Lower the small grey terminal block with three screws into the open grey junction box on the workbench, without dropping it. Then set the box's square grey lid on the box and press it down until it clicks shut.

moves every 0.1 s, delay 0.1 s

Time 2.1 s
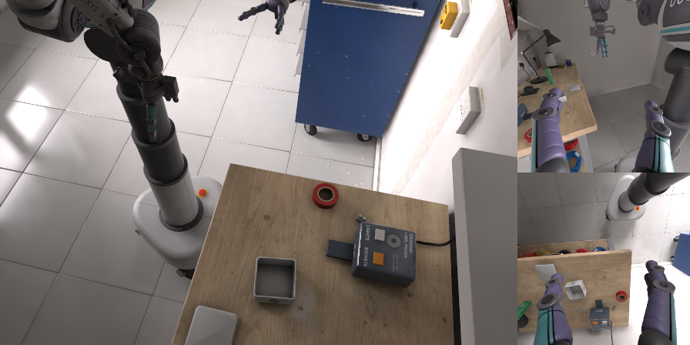C557 R461637368500600500524500597083t500450596i508549597m492549597e429548367 L507639440444507417418512557083t500550596i508451597m492451597e500596497

hold
R502500500500501499500
R510499502502504497500
R525498505504509493500
R542497508507516487500e516504500
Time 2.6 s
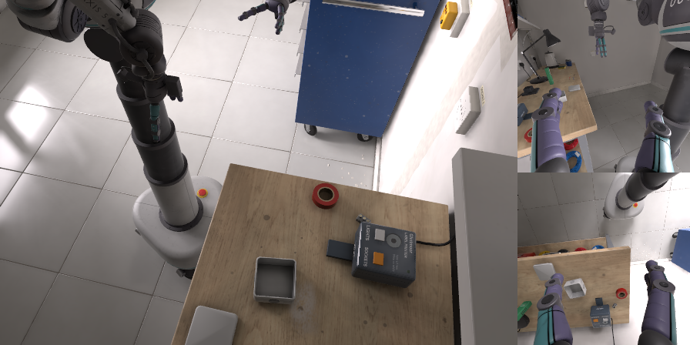C557 R464636369503600502528497596083t500450596i508549597m492549597e429548367 L507639440444507417418512556083t500550596i508451597m492451597e500596497

R559494512511522482500e522506500
R575488516516528477500e525510498
R587481519521533474500e528514497
R594474519528538472500e531517497
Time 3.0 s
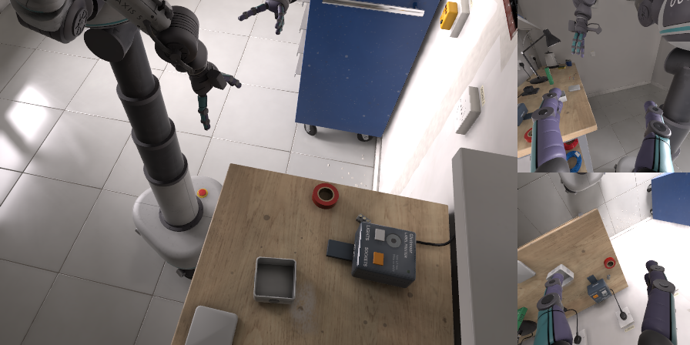C557 R493633374534593513555469578083t500450596i508549597m492549597e438551366 L507639440444507418418512557083t500550596i508451597m492451597e500596497

R595467517534542471500
R592461510540546472500
R583460501545548474500
R570463488548549477500e527529497
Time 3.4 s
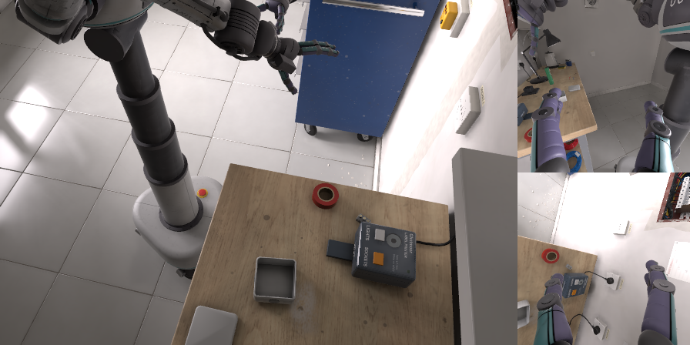C557 R533618379578560516560420507083t500450596i508549597m492549597e452560365 L507639440444507417418512556083t500550596i508451597m492451597e500596497

R555472476550549482500e524531497
R539484467549547487500e520530497
R526496465545543491500e517529498
R515505467540538494500e513525499
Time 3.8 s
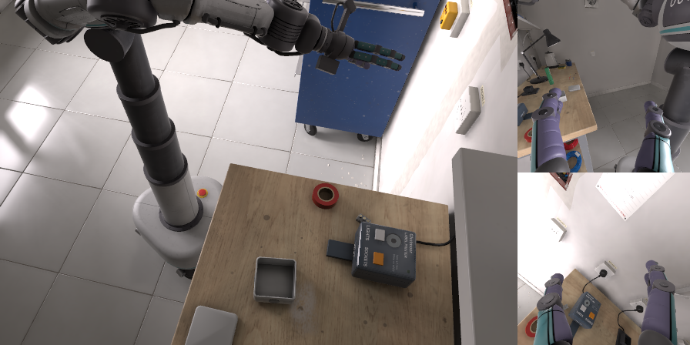C557 R555608367592536486513437423083t500450596i508549597m492549597e462572364 L507639440444507418418512557083t500550596i508451597m492451597e500596497

R506510472533531496500e510520500
R502511480524523498500e506515500
R500508487515514499500
R499504495507506500500
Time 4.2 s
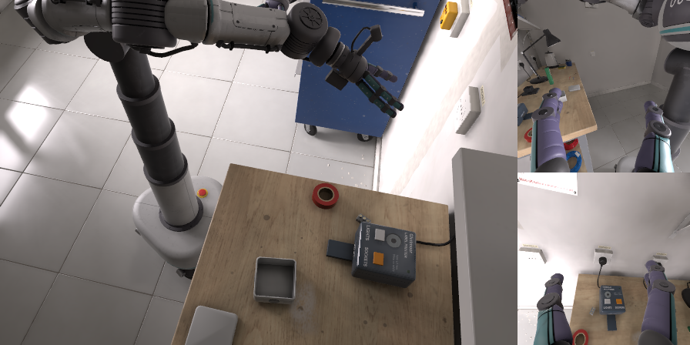C557 R557612356584542466474476406083t500450596i508549597m492549597e467581364 L507639440444507417418512556083t500550596i508451597m492451597e500596497

R499501499
hold
hold
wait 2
R500501500 L499501500
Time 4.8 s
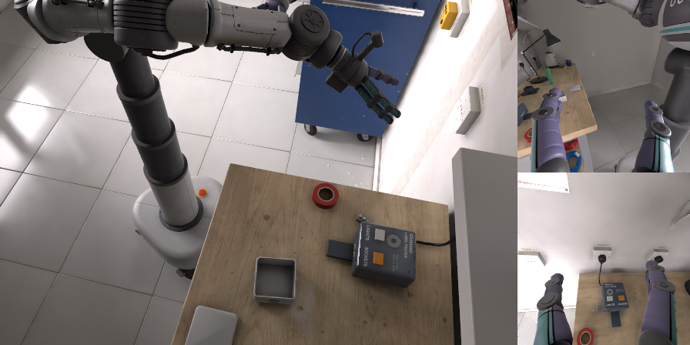C557 R557613355583543465471480406083t500450596i508549597m492549597e467582364 L507639440444507418418512557083t500550596i508451597m492451597e500596497

R500504500e500504500 L499504500e500504500
R500508500e500509500 L500508500e500508500
R499512500e500513500 L500512500e500513500
R499515500e500516500 L500515500e500516501
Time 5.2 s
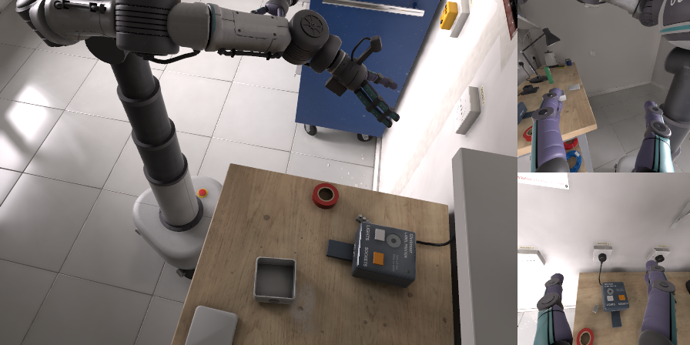C557 R557615355583543465471480406083t500450596i508549597m492549597e467584364 L507642440444507417418512556083t500550596i508451597m492451597e500598497

R500519501e500519500 L500519500e500519500
R500523501e501521500 L500523500e500522499
R500523500e500521500 L500523500e500523499
R499522500e500521500 L499522500e500521500
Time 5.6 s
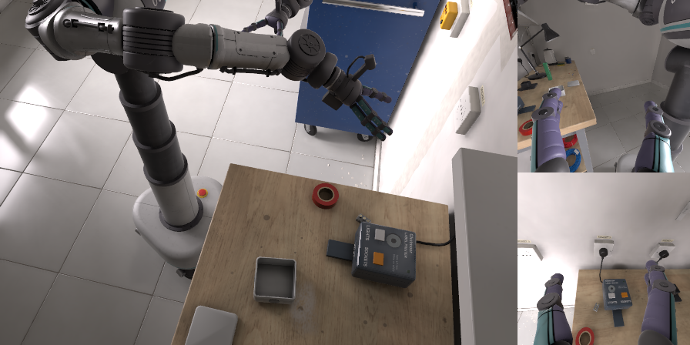C557 R557624356583543465471480406083t500450596i508549597m492549597e467592364 L507651440444507417418512556083t500550596i508451597m492451597e500606497

R499521500e500521500 L499521500e500521500
R499520500e500521500 L500521500e500521500
R500520500e500521500 L500520500e500521500
R500521500e500521500 L499520500e500521500
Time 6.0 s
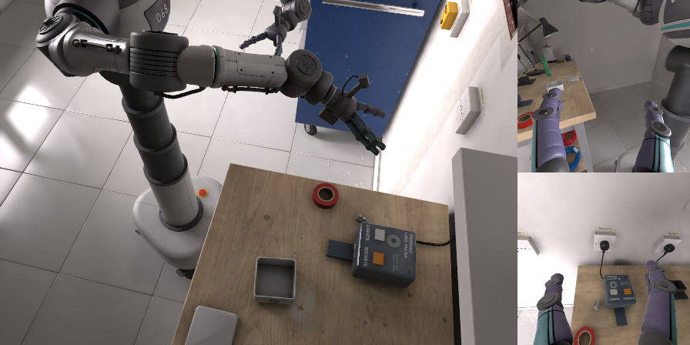C557 R557634355583543465471480406083t500450596i508549597m492549597e467601364 L507660440444507417418512557083t500550596i508451597m492451597e500615497

R500520500e500520500 L499519500e500520500
R499518500e500519500 L500519501e500519500
R499519500e500520500 L500520501e500521500
R500522500e500522500 L500522500e500522500
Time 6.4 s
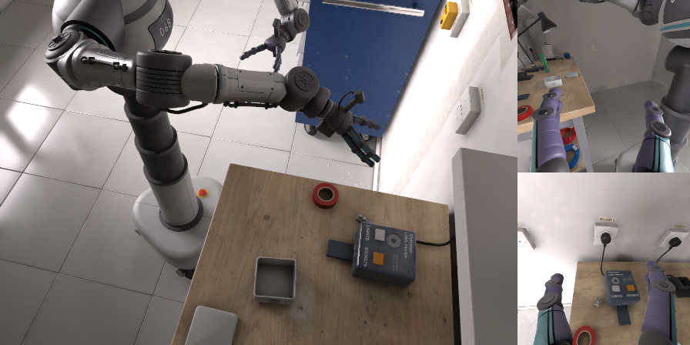C557 R557642355583543465471480406083t500450596i508549597m492549597e467610364 L507669440444507418418512557083t500550596i508451597m492451597e500624497

R500521500e500521500 L500521500e500521500
R500519500e500520500 L500520500e500520500
R499519500e500520500 L499519500e500520500
R499521500e500521500 L499521500e500521500
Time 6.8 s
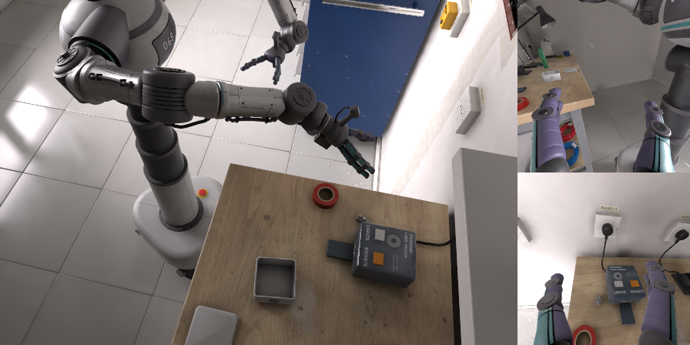C557 R557651355583543465471480406083t500450596i508549597m492549597e467619364 L507678440444507418418512557083t500550596i508451597m492451597e500633497

R500521500e500522500 L500521500e500521500
R500521500e500522500 L500521500e500521500
R500522500e500522500 L500521500e500522500
R499520500e500521500 L500520500e500521500
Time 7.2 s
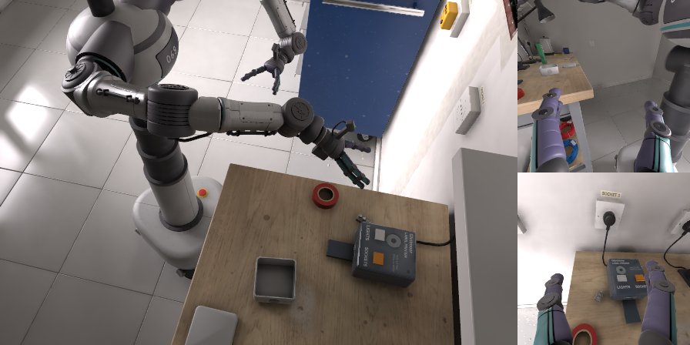C557 R557661355583543465471480406083t500450596i508549597m492549597e467628364 L507687440444507418418512557083t500550596i508451597m492451597e500642497

R499520501e500521500 L500520500e500521500
R500522500e500522500 L499523500e500523500
R500521500e500521500 L499521500e500521500
R500519500e500520500 L500519500e500519500
